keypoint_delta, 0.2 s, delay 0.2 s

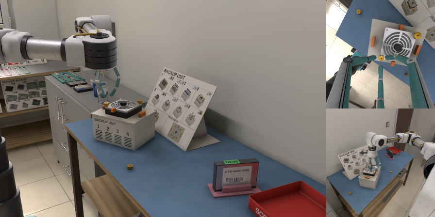R -246 425 1334, 0 100 1, 66 1 -75, 32, tips 0 -22 199, 19 11 199, -19 11 199. Base. Camera 1463, 0 35 94, 100 -1 0

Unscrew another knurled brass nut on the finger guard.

R501499495502501501497501496t500501500i500500500m500500500 B500500500
